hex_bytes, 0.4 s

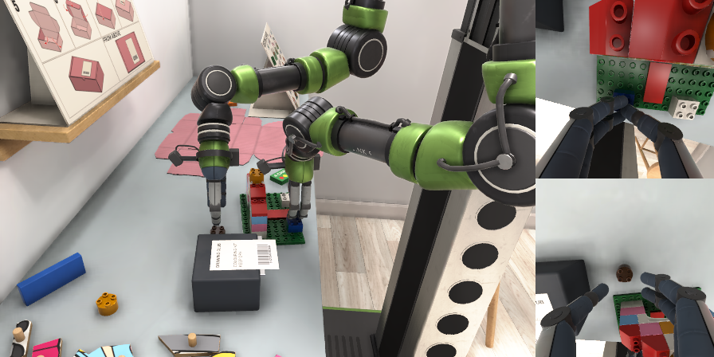R -88 457 655, 0 100 0, -9 0 100, 43, tips 0 -31 145, 12 30 147, -12 30 147. L 76 483 692, 1 100 -4, -13 4 99, 0, tips 0 3 144, 12 -5 146, -12 -5 146. Base. Camera 1281, 2 50 86, 100 -3 0

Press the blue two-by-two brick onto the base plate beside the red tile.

800800800800800800A788008008008008008008008008007FC8048A9800800800FF2800800800800800800800800800800800800
